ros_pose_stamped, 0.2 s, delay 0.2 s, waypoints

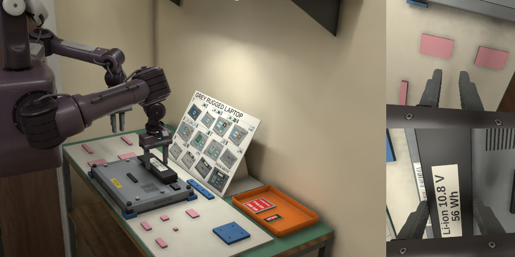R 488 78 865, 3 2 -100, -100 -8 -3, 59. L 429 332 919, 0 0 -100, -98 -20 0, 23. Base. Camera -70 -1274 1564, 43 83 -36, 89 -46 1
right_pose: {position: {x: 0.4877, y: 0.0782, z: 0.8652}, orientation: {x: -0.734, y: 0.679, z: -0.006, w: 0.017}}
right_gripper: {position: 0.0588}
left_pose: {position: {x: 0.4290, y: 0.3323, z: 0.9191}, orientation: {x: 0.775, y: -0.631, z: 0.000, w: 0.001}}
left_gripper: {position: 0.0229}
base: {forward: 0.0000, left: 0.0000, turn_left: 0.000}

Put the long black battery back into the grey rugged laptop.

right_pose: {position: {x: 0.4862, y: 0.0763, z: 0.8604}, orientation: {x: -0.733, y: 0.679, z: -0.012, w: 0.029}}
right_gripper: {position: 0.0490}
left_pose: {position: {x: 0.4287, y: 0.3315, z: 0.9192}, orientation: {x: 0.775, y: -0.632, z: -0.001, w: 0.001}}
base: {forward: -0.0004, left: 0.0005, turn_left: 0.000}
